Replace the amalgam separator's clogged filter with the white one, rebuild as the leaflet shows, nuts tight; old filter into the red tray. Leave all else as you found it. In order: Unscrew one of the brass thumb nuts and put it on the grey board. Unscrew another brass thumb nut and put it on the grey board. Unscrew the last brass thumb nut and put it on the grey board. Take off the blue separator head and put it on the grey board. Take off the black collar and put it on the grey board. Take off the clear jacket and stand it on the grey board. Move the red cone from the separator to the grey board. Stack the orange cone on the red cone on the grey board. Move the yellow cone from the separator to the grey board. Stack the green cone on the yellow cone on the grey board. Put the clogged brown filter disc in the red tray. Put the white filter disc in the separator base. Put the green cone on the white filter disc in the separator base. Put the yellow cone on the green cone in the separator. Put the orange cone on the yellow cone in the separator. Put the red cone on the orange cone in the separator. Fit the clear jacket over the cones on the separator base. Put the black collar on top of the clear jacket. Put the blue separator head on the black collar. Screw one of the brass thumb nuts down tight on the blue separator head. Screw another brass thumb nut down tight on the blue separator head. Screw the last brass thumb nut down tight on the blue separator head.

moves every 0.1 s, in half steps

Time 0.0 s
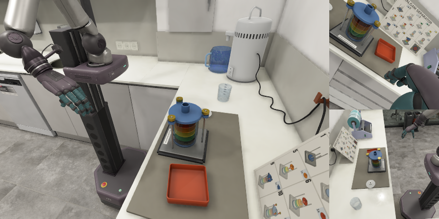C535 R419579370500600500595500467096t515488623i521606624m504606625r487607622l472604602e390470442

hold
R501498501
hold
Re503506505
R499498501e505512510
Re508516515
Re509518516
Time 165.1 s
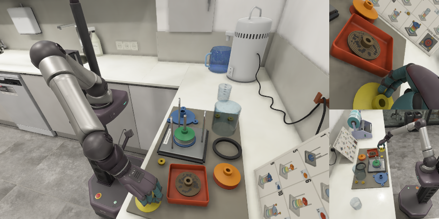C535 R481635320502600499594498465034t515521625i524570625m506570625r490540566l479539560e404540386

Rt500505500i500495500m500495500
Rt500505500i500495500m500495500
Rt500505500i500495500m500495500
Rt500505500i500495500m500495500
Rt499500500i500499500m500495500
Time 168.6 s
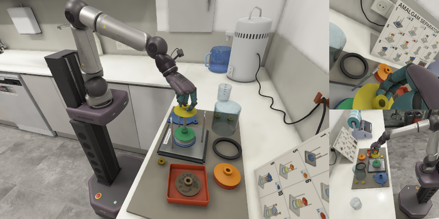C535 R517592383502600498576498435020t516527624i524563626m506562625r490543556l478542551e416514435

hold
hold
hold
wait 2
R497498497e497500492
hold
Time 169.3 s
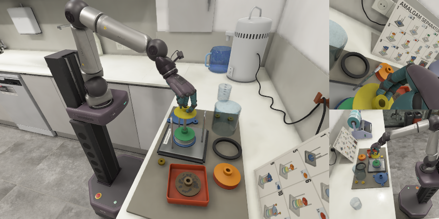C535 R517594383502600499576498435020t516527624i524563626m506562625r490543556l478542551e416514435

R496500496
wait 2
R497498500
hold
R497504500t500512497i499493497m500495498
R499516501
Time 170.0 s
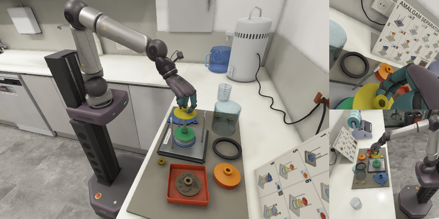C535 R517594383502600499576498435020t516527624i524563626m506562625r490543556l478542551e416514434

R499524501
R499524501
R497528500
R497538500
R497554500
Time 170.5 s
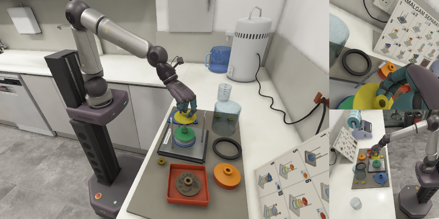C535 R517600383502600499576498435020t515527624i524563625m506563625r490543556l478542551e418515433

R497570500
R497572500
R497562500
R497544500
R497530500
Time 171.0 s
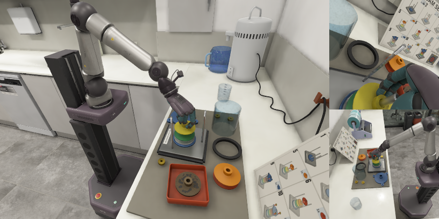C535 R517614383502600499576498435020t515527624i524563625m506563625r490543556l478542551e424517430

R497518500
hold
R497502500
hold
hold
Rt502512497
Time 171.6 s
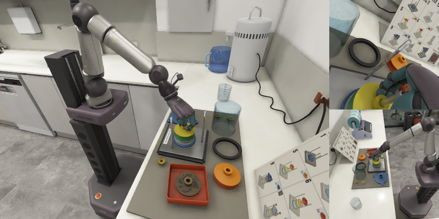C535 R517617383502600499576497435020t515527624i524563625m506563625r490543556l478542551e425517429

Rt502509498i499495499m500496499
Rt500503500i500498500m500499500
R497498500t499499500i500501500m500501500
Rt499497500i500503500m500503500
R497494500t500495500i500505500m500505500
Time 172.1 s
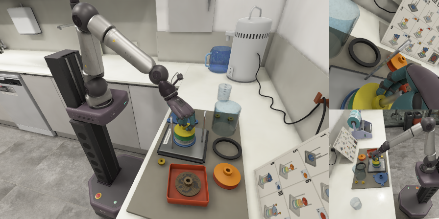C535 R517617383502600499576498435024t515525625i524564626m506564625r490543556l478542551e425517429

R497476500t500484499i500518499m500519499r500498504l500498504
R497454500t500487500i500516500m500517500l500499503
R497430500t500492500i499511500r500498507l501498505
R497414500m500503500r500500504l501499503
R500402500r500500502
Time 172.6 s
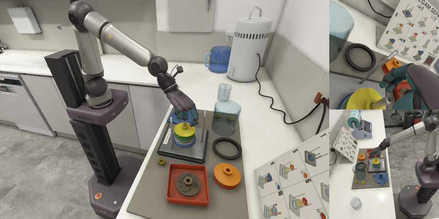C535 R517606383502600498576497435055t515511625i524582626m506582625r490541562l479539556e420516432

R500396500r500500502l500500502
R505388491500498500500r500500502
R511384478500496500500r500500502l500500502
R531400453500490500500r500500502
R548428428500484500500l501500502e533522433
